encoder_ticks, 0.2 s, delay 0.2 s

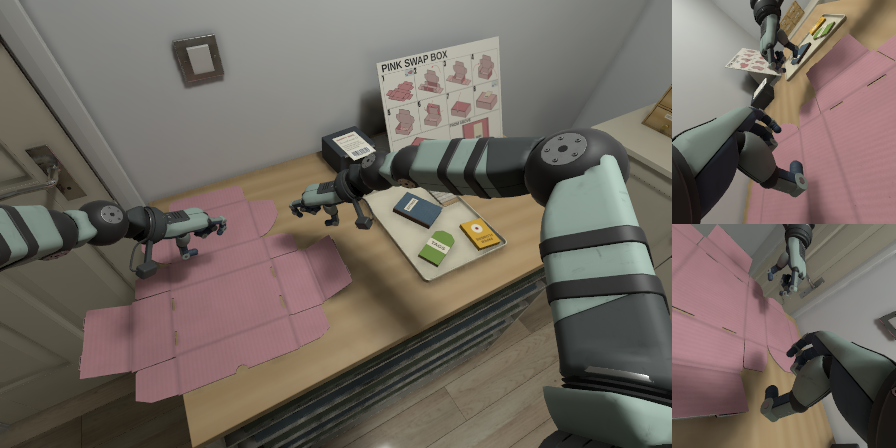R joints 109 28 42 80 1 -23 -81, 604 -90 99, 10 16 -98, 43 88 19, 32, tips 12 9 91, 13 70 91, 5 37 62, -8 34 55. L joints 119 15 4 81 -36 -17 -57, 597 129 98, 10 -15 -98, -47 86 -18, 31, tips 13 -9 91, 13 -69 91, 5 -37 62, -8 -34 55. Torso joints 765. Base. Head -14 49. Camera 132 -20 635, 64 -16 -75, -25 -97 0
3292,2370,2520,2958,2065,1787,1130,32,12,9,91,13,70,91,5,37,62,-8,34,55,3399,2217,2095,2966,1638,1852,1398,31,13,-9,91,13,-69,91,5,-37,62,-8,-34,55,765,0,0,2048,1885,2602

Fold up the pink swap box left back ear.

3298,2379,2515,2959,2064,1760,1126,31,13,9,90,13,69,91,5,37,62,-8,34,55,3404,2222,2089,2962,1631,1823,1399,31,13,-9,90,13,-69,91,5,-37,62,-8,-34,56,765,0,0,2048,1886,2602
